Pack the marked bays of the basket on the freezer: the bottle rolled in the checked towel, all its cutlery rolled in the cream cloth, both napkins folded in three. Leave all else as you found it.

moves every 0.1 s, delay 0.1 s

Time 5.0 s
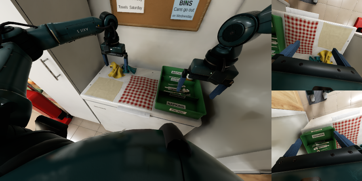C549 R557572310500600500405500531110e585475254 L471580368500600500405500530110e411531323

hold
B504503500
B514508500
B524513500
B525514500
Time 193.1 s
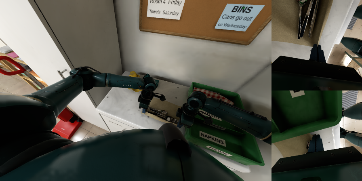C549 R561637302492598481462479410001e615569257 L513635327492598481462479410002e445567326

R505497511492500503500 L505498512492500504500
R505498511492500503500 L504498512493500503500
R505499510492500503500 L504499511493500503500
R504500510493500503500 L504501510493500503500
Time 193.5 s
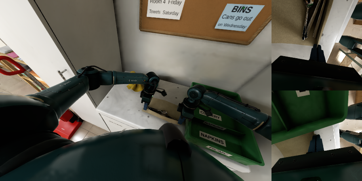C549 R563636307488595471463469412001e611569262 L515634331488595472463469412002e452566325

R504500509493500503500 L504502510494500503500
R504501509494500503500 L503504510494500503500
R504502508494500502500 L503505509494500503500
R504503508494500502500 L503506508495500503500
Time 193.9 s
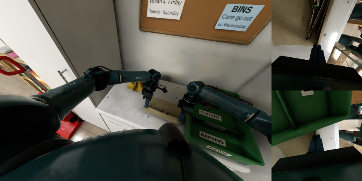C549 R564636311484591462465459416002e607570266 L516635335484591462465459416002e461567324

R503502507494500502500 L503505508495500503500
R503502507495500502500 L503504508496500502500
R504502506497500501500 L503503507497500501500
R503502506498500501500 L502503507498500501500
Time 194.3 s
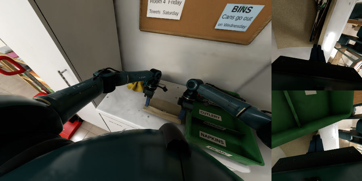C549 R566637314482588455466452419002e603570270 L518637338481588456466452419002e470567321

R503502506498500501500 L502502506
L501501504
hold
hold
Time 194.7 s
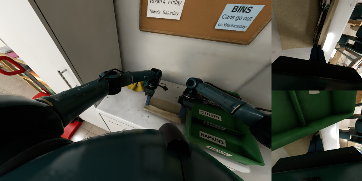C549 R566637316480586454466450420002e601570272 L519638340481587454467450420002e474567320

hold
hold
R501501503506500497500 L501502503505501498500
R502502505512500494514 L502504505511501495513
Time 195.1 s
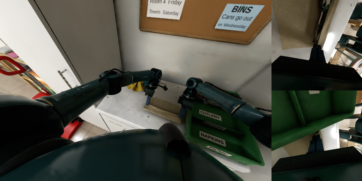C549 R566637316481587454466451420002e602570271 L519638340481587455467451419002e472567321

R503502507515500493500 L503504507515501494500
R504502509515500494519e514494490 L504504508515500493515
R505502511515500494500 L505503510514500493500
R505502512513500494505 L505503511513500494505
